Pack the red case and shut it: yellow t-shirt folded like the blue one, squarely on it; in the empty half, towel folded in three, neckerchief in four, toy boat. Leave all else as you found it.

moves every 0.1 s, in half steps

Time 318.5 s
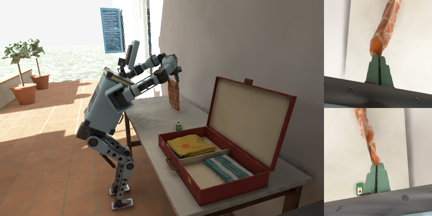C517 R532584709525597508592474528002e495557635 L513585770524597508408526471002e438566797

hold
hold
R506500499 L504500499
R528502496501500494500 L526500496503500493500
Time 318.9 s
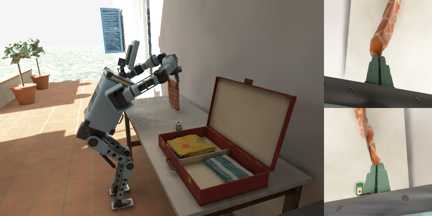C517 R533584709525596508592474528002e495557635 L514585770525597509408526471002e439566796

R552502494502500486500 L551500492504500485500
R565504491503500483500 L565500490505502483500
R565502491505498483500 L567500489505502483500
R565502491505498483500 L565500490505500481500
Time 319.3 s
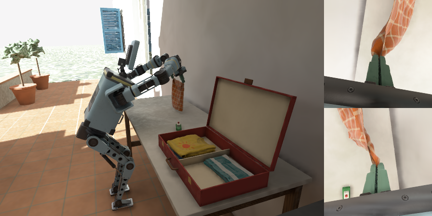C517 R547585707536593512588462528002e496559635 L527585768536593511412537472002e444567791

R559504490503500483500 L559502490505500481500
R531518493502500488500 L533516493504500487500
R501534496503500491500e509510470 L503534495501500492500
R486542498501500494500 L487542496501500494500e482518529
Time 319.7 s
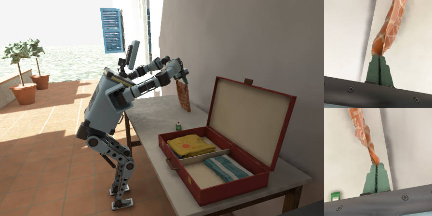C517 R552590706543589514585454527002e498561631 L533590767544589513415546473002e446569790

R481542497501500496500 L483542497501500496500
R477544494 L476542492
R470546489 L468546489
R466546489 L464544490
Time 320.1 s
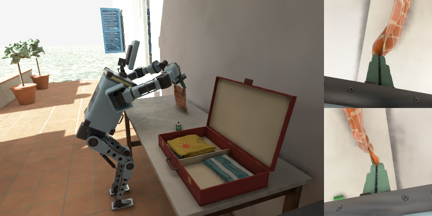C517 R546600704545588514584453526002e500565625 L527600765545588514416547473002e442574796

R462544490 L464546490
R462546490 L464546490
R466544489 L466546489
R466546489500498500500 L466544489500500500500
